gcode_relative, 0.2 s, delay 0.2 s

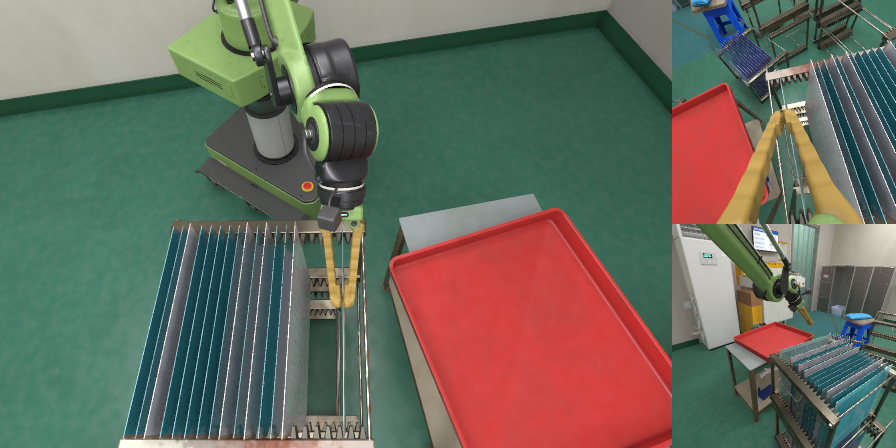R 717 -549 887, 35 -54 -77, -83 -56 0, 0. Camera 813 -684 1445, -28 38 -88, 83 56 -2

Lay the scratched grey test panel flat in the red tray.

G91 G1 X0.7 Y0.2 Z-37.4 A0.0 B0.0 C0.0 S21.0
